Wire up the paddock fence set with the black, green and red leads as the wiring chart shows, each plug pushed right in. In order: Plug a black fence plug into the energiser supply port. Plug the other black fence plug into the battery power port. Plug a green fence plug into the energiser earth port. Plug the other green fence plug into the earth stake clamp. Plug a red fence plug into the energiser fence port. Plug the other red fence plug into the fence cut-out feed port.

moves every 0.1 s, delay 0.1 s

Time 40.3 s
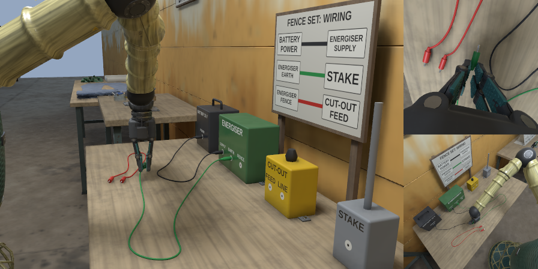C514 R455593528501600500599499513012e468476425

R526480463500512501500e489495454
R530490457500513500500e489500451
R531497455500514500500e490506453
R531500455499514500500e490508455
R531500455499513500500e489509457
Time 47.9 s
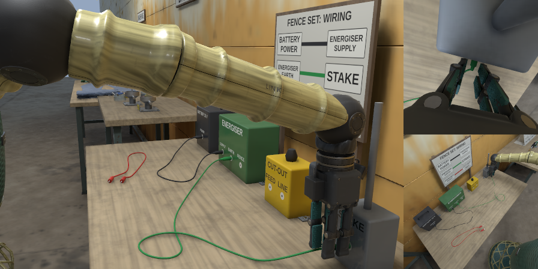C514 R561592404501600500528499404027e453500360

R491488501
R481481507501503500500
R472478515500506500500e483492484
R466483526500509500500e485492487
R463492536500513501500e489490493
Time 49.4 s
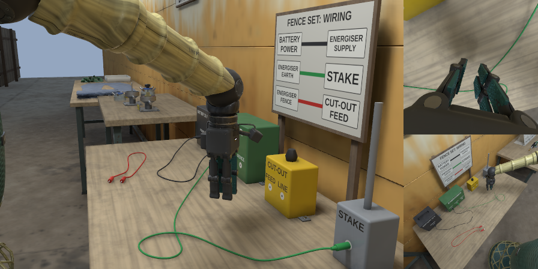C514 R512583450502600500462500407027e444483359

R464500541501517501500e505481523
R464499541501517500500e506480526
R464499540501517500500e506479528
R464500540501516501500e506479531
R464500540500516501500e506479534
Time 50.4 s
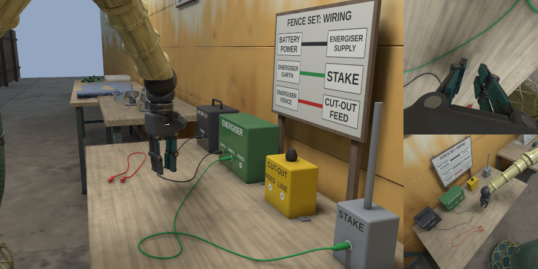C514 R473583492502600499415501448027e449459393

R464500541501516501500e498480548
R464500541501517500500e496481549
R464500540501517500500e494482551
R465502539501516501500e490481553
R471505533501513501500e478474560
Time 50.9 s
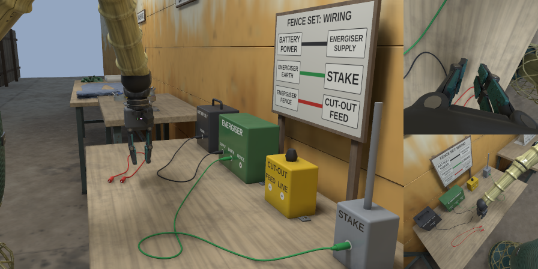C514 R453583513501600499403501477027e446447420

R478508526501510500500e467470565
R481509522501509500500e463473564
R482511522501509500500e464480561
R482516522500509500500e465487563
R482518521500509500500e469494560
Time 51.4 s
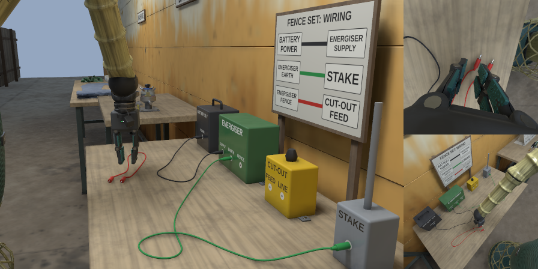C514 R441588527501600500400501496027e430434454

R487513515e479497540
R495506506501502500500e489499518
hold
R500500499
hold
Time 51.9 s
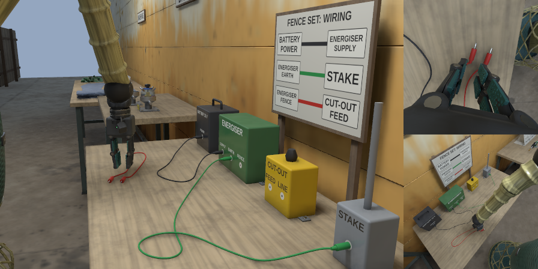C514 R437593531501600500400501503027e420432473

hold
hold
hold
R500501500
R501501500
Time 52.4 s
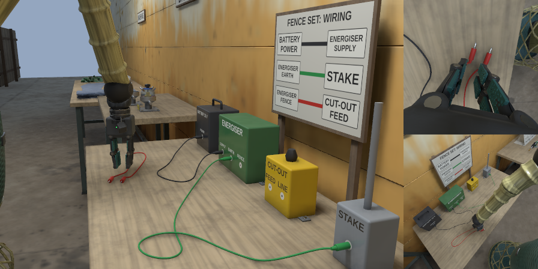C514 R437593532501600500400501503027e420432472

hold
hold
hold
R500503499500500500492
R501506499e497501510
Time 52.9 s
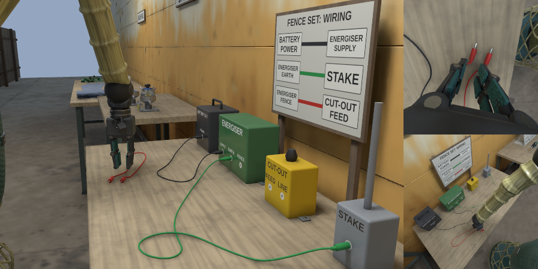C514 R437594532501600500400501503027e420432472

R502511499e494503518
R502515500e494505522
R501517500e495507523
R501515500e494506521
R500510499e494504516
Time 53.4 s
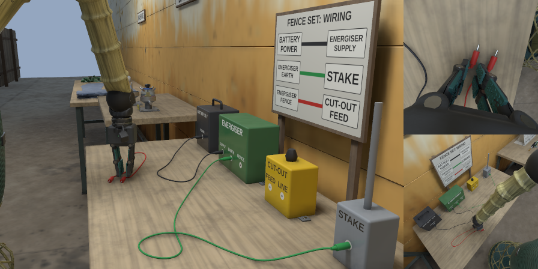C514 R438601531500600500400500503019e418434481

R500505500e496502510
hold
hold
R500502500499500500491
R500503500499500500491
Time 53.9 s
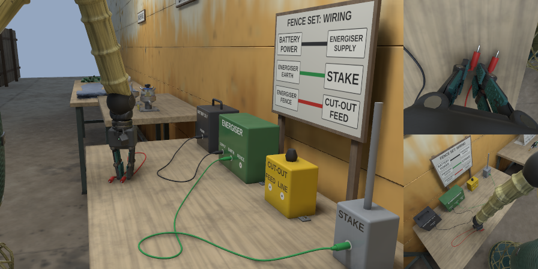C514 R438602531500600500400500503019e416435485

R500503500500500500491
R500502499500500500494
R500502499499500500494
R500502500499500500494
hold
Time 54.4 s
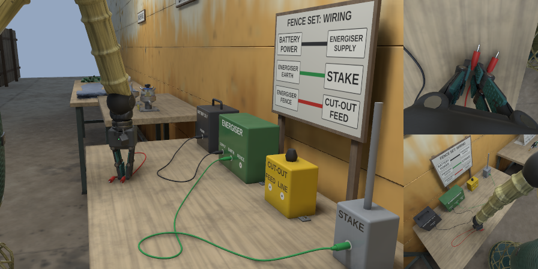C514 R438603531500600500400500503012e416435486

hold
R499492500e493495497
R500481499500499500500e487488491
R505469498500494500500e490483477
R511464498500488501500e499484465
R522470496499481501500e512492460
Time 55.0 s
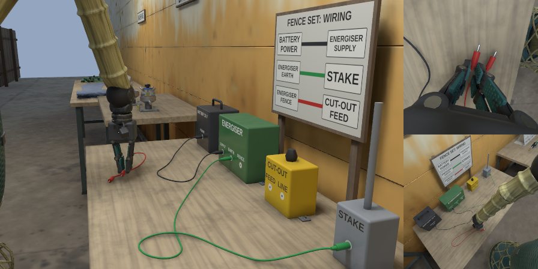C514 R439595531501600500400501499012e413431481

R530480494499475500500e525501461
R536490493499472500500e532509464
R537497492500471500500
R537500493500471500500
R538500493500472499500
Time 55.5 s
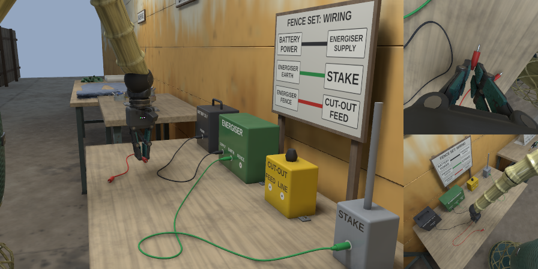C514 R455585528500600500411500455012e426432460

R538500493499472499500e532520472
R537500493499471499500e532522470
R537501492500471500500
R536500493500471500500
R536500493500472499500
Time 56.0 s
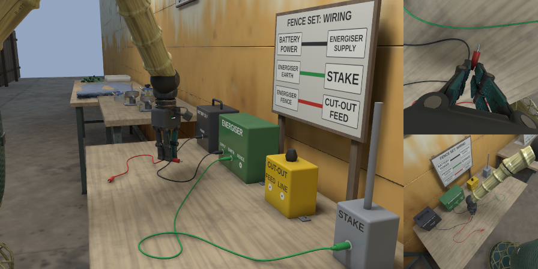C514 R476585524500600499448500415012e444444444

R537500493500472499500e523525475
R537501493500471499500e523527475
R537502493500472499500e521527479
R537505496500474499500e520527486
R537508499500477499500e520527492
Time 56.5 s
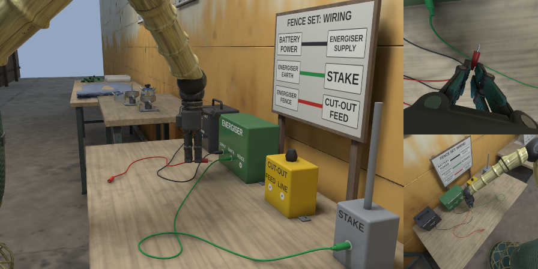C514 R496586520501600500499500400012e456458430

R533511501500482500500e517525497
R527512501500487500500e513521501
R518509502500491499500e509514502
R510505502500495499500
R504503501
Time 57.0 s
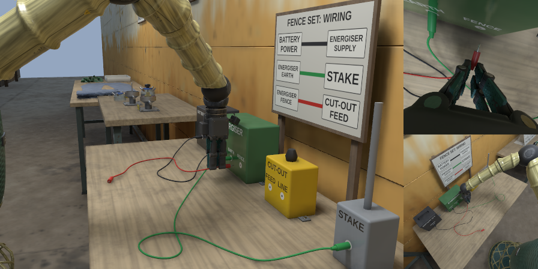C514 R512591520501600500530500405012e465470428

hold
R500500500
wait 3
R500500501
R501500503500500499500
R502500504500501499500
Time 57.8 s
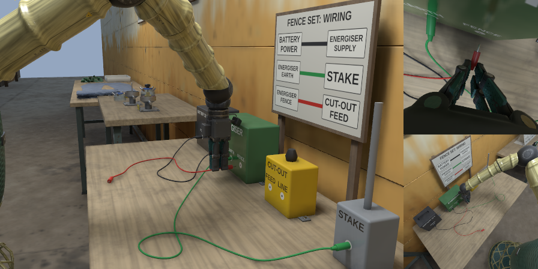C514 R514592521502600501531500405012e465471429

R503500505500501499500
R503500505501501499500
R503500504501501499500
R504500503
R505500502
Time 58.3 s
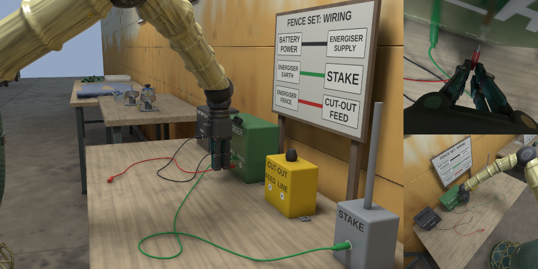C514 R516592523503600501529500404012e466471431

R505500502
R505500502
R505499502
R504499502
hold
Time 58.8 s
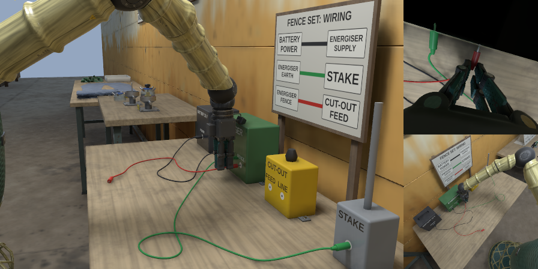C514 R518592524503600501529500404012e466473432

R501499501500500499500
hold
hold
R502498500501500499500
R502498500501500498500
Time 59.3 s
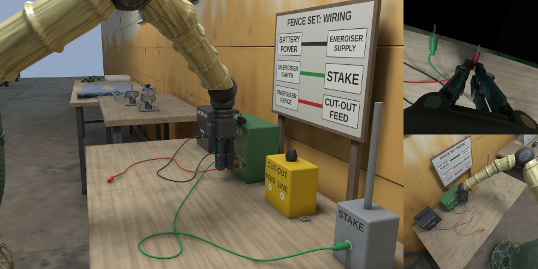C514 R518592524504600501529500404012e466472433

R503498501
R505498502500500498500
R506498502
R506498502501500498500
R507498502e501503498
